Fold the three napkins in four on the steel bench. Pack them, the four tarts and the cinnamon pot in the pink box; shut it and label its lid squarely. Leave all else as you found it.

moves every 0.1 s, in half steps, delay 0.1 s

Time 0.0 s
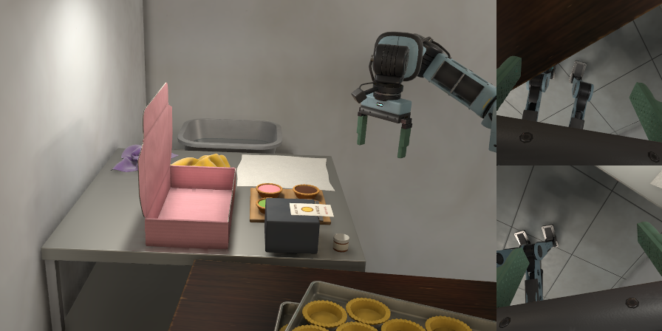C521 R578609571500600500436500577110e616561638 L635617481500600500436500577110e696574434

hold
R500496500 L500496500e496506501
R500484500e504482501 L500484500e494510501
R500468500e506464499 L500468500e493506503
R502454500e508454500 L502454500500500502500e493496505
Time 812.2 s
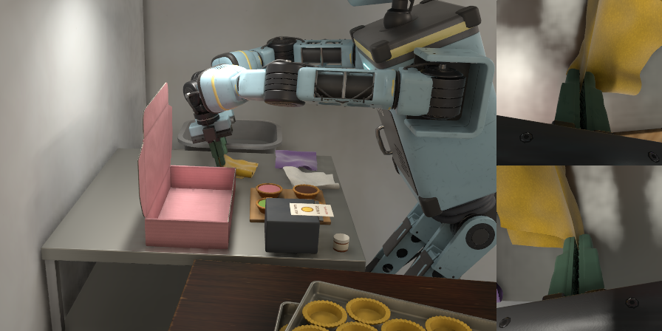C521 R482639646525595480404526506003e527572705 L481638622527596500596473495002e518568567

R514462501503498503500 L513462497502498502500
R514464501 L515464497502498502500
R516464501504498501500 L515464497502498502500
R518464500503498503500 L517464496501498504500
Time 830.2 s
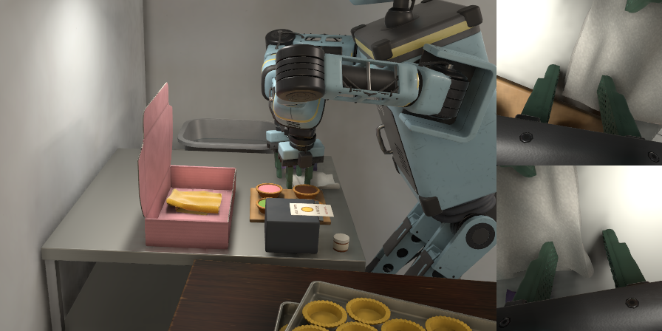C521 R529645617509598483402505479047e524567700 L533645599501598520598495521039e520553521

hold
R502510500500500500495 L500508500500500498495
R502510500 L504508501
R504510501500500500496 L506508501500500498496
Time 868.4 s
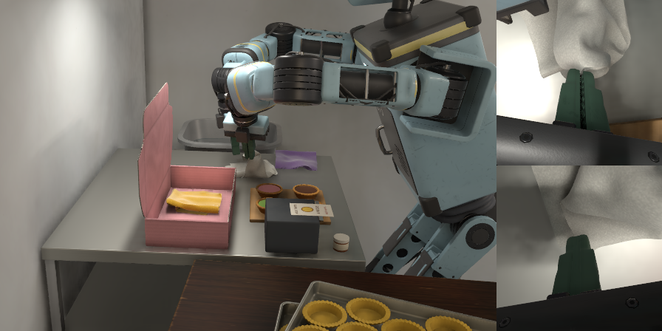C521 R491635636513599502516500401000e524561697 L501629612513592538595500469002e520556521

R500510492499498506521
R498514489500496508500
R497514487500496508517
R499516487498496508500
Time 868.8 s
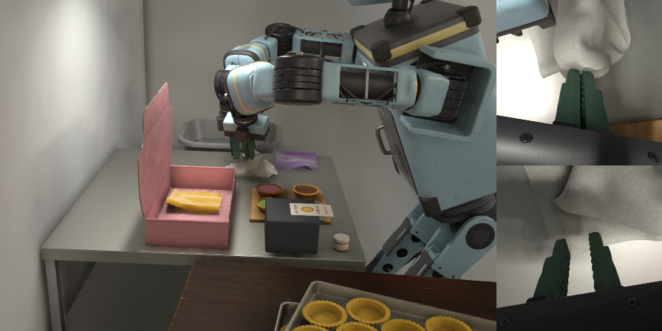C521 R491638633508600503518501402032e523562696 L501629612513592538595500469002e520556521

R498518489498496508510e497500493
R498518491501496506500
R497516493501496506500
R499516496 L500500500
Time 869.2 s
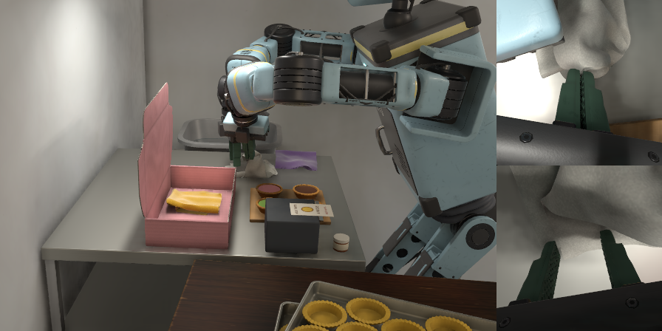C521 R490642632503600503521502402042e523563695 L501629612513592538595500469002e520556521

R500516500
R500516500
R500516500
R502512500
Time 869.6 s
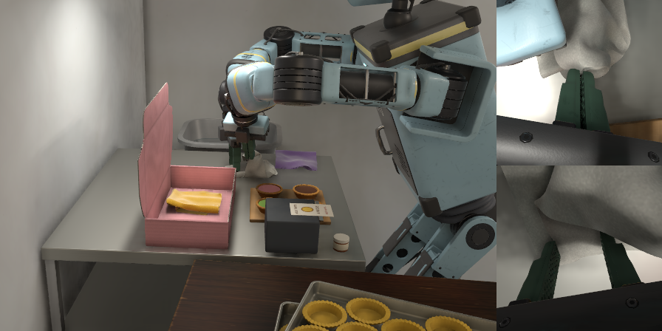C521 R490645631503600502521502402042e523564695 L501629612513592538595500469002e520556521

R500508502
R500510502
hold
R502510502500502498495
hold
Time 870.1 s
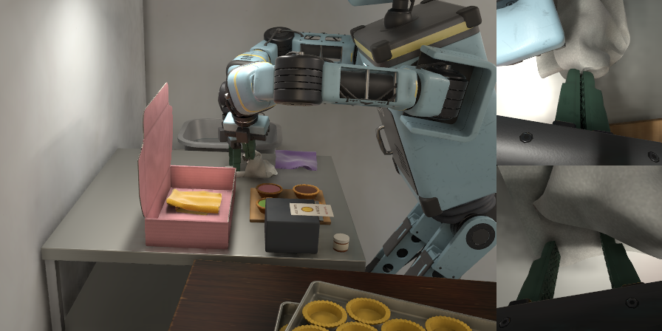C521 R490645631503600502522501402042e523565695 L501629612513592538595500469002e520556521

R500508502502500500500
hold
R500508502502500500496
hold
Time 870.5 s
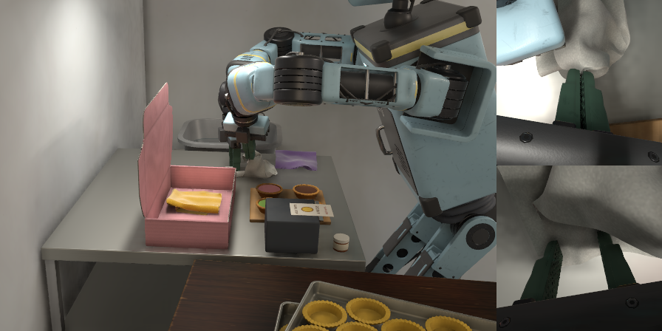C521 R490645631503600501521501402034e523565695 L501629612513592538595500469002e520556521

hold
hold
R502508502502500498496
hold
hold
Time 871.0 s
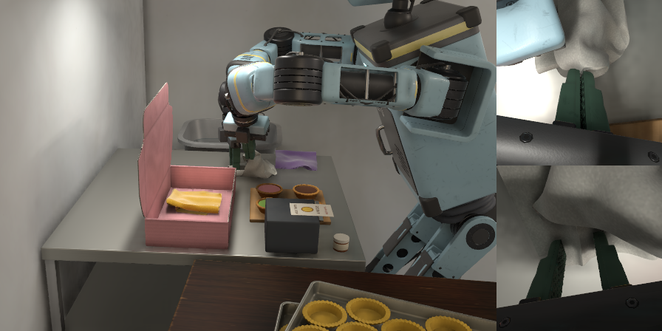C521 R490645631503600501521501402030e523565695 L501629612513592538595500469002e520556521

hold
R501508504502500500495
hold
hold
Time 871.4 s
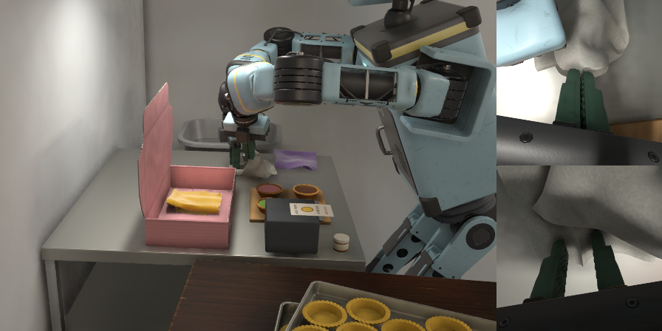C521 R490645631503600502521501402025e523565695 L501629612513591538595500469002e520556521

hold
R500508502502500498496
hold
hold
hold
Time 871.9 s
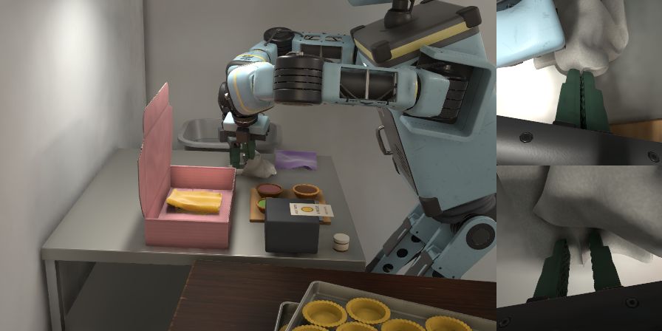C521 R490645631503600502521501402021e523565694 L501629612513592538595500469002e520556521

R501508504500500500496
hold
hold
R500508502
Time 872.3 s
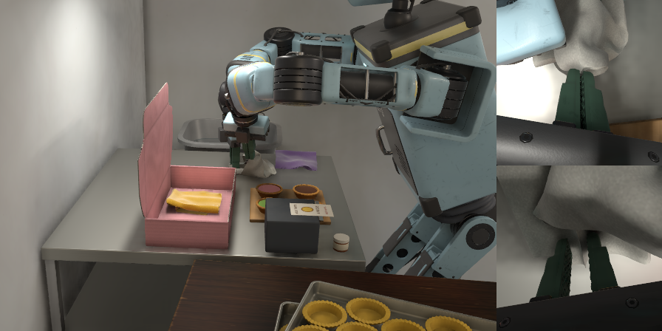C521 R490645631503600501521501402018e523565695 L501629612513591538595500469002e520556521

R500508502502500500495
hold
hold
hold
R502508502502500498497
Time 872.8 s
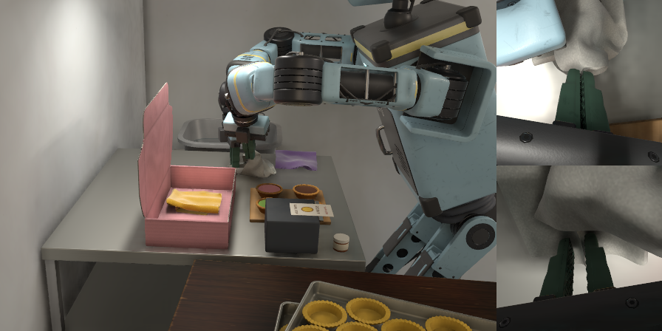C521 R490645631502600502522501402013e523565695 L501629612513592538595500469002e520556521

R502508502502500498506
R500508502500500498490
hold
R501508504502502500506
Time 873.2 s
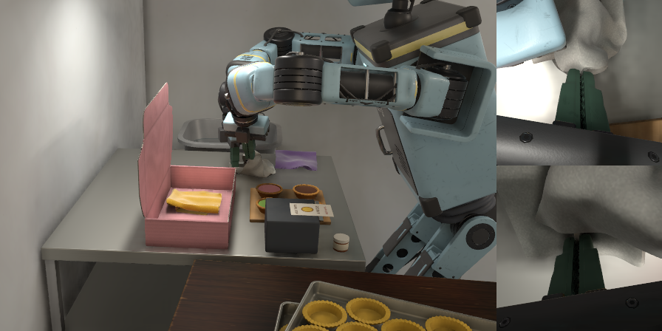C521 R490645631503600502522501402002e523565695 L501629612513591538595500469002e520556521

hold
hold
hold
R500508502500500498495
